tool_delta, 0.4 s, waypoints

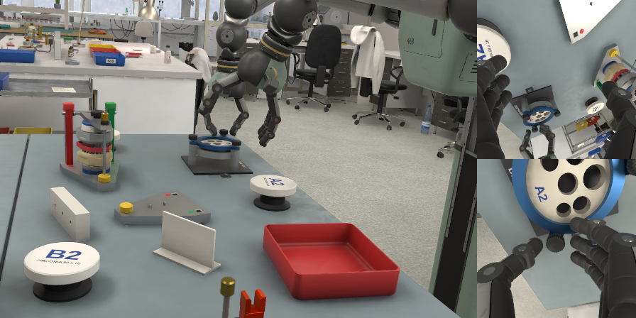R -15 299 1330, -1 100 0, -100 -1 -8, 32, tips 0 -25 145, 23 24 147, 0 24 147, -23 24 147. L 10 207 997, -38 91 17, -92 -36 -13, 109, tips 0 64 145, 23 -63 146, 0 -63 146, -23 -63 146. Base. Camera 1241, 2 27 96, 100 -8 0

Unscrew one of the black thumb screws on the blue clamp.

R500499500500500497489t500507500i500493500m500493500r500493500 L500500500500500500499t500501500i500500500m500500500r500500500 B500500500
